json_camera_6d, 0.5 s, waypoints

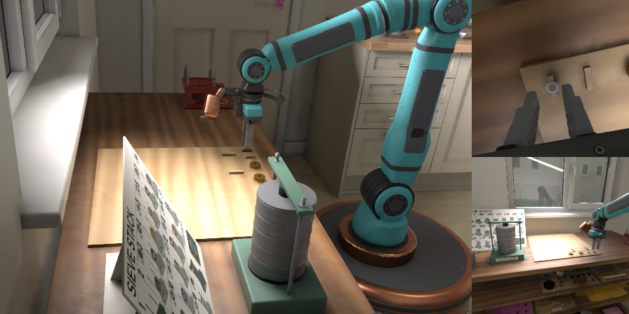R 34 -51 1475, -7 90 44, 20 44 -88, 27. Camera 647, 7 -89 -44
{"arm": {"position": [0.034, -0.051, 1.475], "rotation": [0.978, -0.027, 0.205, 0.196, 0.441, -0.876], "gripper": 0.027}}

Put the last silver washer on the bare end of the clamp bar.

{"arm": {"position": [0.035, -0.045, 1.475], "rotation": [0.978, -0.027, 0.206, 0.197, 0.441, -0.875], "gripper": 0.027}}
